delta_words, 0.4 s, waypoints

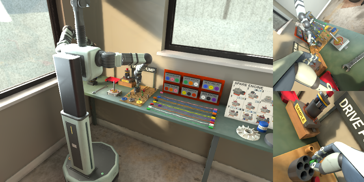R 28 789 1661, 2 100 3, 14 -3 99, 6, tips 13 30 105, 20 48 105, 5 50 106, -8 34 51. L -350 625 1808, 0 100 0, -92 0 39, 81, tips 13 10 103, 18 -89 104, 3 -89 105, -11 -90 102. Base. Camera 1638, 1 46 89, 100 -2 0

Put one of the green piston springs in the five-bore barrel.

R down 5 tipaway 0 close 6t501504499i499498499m500497499r500500500 L right 0 B500500500
